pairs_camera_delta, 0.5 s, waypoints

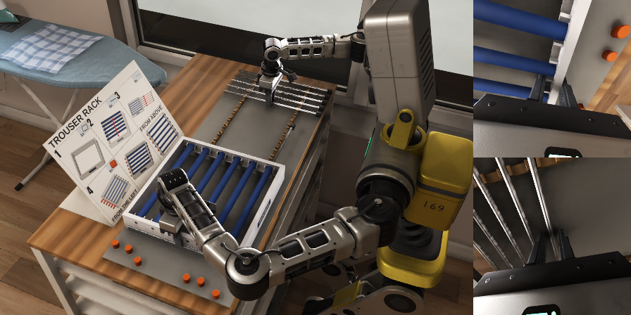R 120 -202 1682, 2 72 70, -40 64 -65, 22. L -143 209 1241, 1 71 70, -40 65 -65, 24. Base. Camera 1063, -2 -71 -70

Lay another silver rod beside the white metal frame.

R: position x=+0 y=+2 z=+3 rotation rx=+0.0 ry=-0.1 rz=+0.1 grip=-22 | L: position x=+1 y=-2 z=+2 rotation rx=-0.1 ry=+0.1 rz=+0.2 grip=-23 | base forward=+0 left=+0 turn_left=+0.0
